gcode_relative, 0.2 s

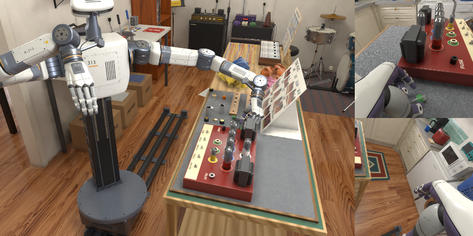R 524 -166 336, 0 0 -100, 100 0 0, 96, tips 15 -12 123, 21 106 124, 4 106 125, -13 107 122, -28 104 102. L 544 542 53, -15 -51 -85, -96 28 0, 17, tips 15 -24 124, 15 -70 125, 6 -43 74, -10 -40 66, -21 -39 60. Base. Camera 1399 -341 788, -74 44 -51, 50 86 2

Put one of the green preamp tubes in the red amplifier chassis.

T2 G91 G1 X0.0 Y0.0 Z0.0 A0.0 B0.0 C0.0 S17.2
